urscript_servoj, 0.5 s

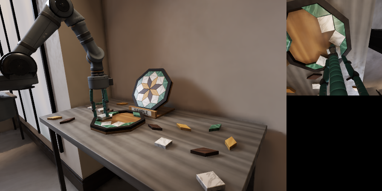R joints 34 -29 31 124 -8 30 43, 499 -112 63, 0 -1 -100, -81 -59 1, 58. Torso joints 768. Base. Camera 76 -834 317, 70 68 -21, 69 -72 -6
servoj([0.5853, -0.5082, 0.5393, 2.1575, -0.1438, 0.5170, 0.7431])
rq_move(139)
set_torso([0.768])
set_base([0.000, 0.000, 0.0000])

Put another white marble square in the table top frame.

servoj([0.5625, -0.5215, 0.5520, 2.1751, -0.1349, 0.4816, 0.7804])
rq_move(148)
